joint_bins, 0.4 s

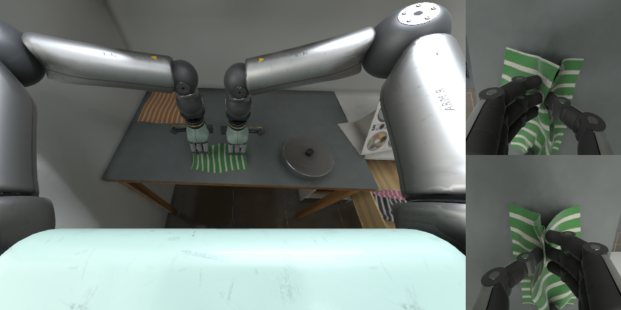R joints 105 11 -113 101 -68 9 -1, 484 -15 845, 2 0 -100, -100 0 -2, 0, tips 0 -8 144, 23 12 146, 0 9 146, -23 11 146. L joints 106 27 -115 109 -69 8 -11, 488 124 845, 0 0 -100, 100 0 0, 0, tips 0 10 145, 23 -11 146, 0 -8 145, -23 -11 147. Torso joints 663. Base. Head 0 58. Camera 125 1 1375, 53 0 -85, 0 -100 0

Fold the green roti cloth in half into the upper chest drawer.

140 131 134 135 122 135 133 0 128 128 128 128 128 128 128 128 128 128 128 128 142 130 131 136 124 136 133 0 128 128 128 128 128 128 128 128 128 128 128 128 127 128 128 128 128 128
